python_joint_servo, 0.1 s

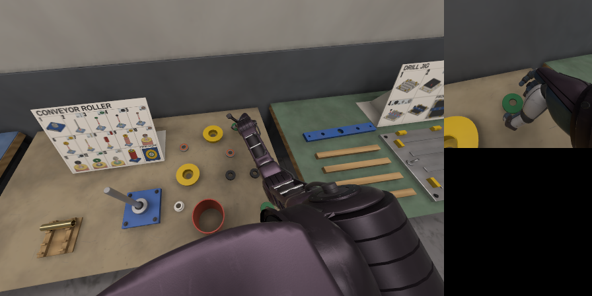R joints 18 15 -3 74 -8 -47 76, 596 -291 65, 48 25 -84, 53 -85 5, 43, tips 13 1 100, 13 78 101, 5 37 62, -8 34 55, -18 33 50. Torso joints 767. Base. Camera 115 -27 694, 49 -19 -85, -36 -93 0
arm.servo_j([0.318, 0.263, -0.044, 1.285, -0.147, -0.812, 1.326])
arm.gripper.move(0.043)
arm.move_thumb(0.013, 0.001, 0.100)
arm.move_index(0.013, 0.078, 0.101)
arm.move_middle(0.005, 0.037, 0.062)
arm.move_ring(-0.008, 0.034, 0.055)
arm.move_little(-0.018, 0.033, 0.050)
torso.move(0.767)
base.move(0.000, 0.000, 0.000)

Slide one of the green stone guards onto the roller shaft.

arm.servo_j([0.336, 0.251, -0.026, 1.218, -0.133, -0.777, 1.345])
arm.move_middle(0.006, 0.037, 0.063)
arm.move_ring(-0.008, 0.034, 0.056)
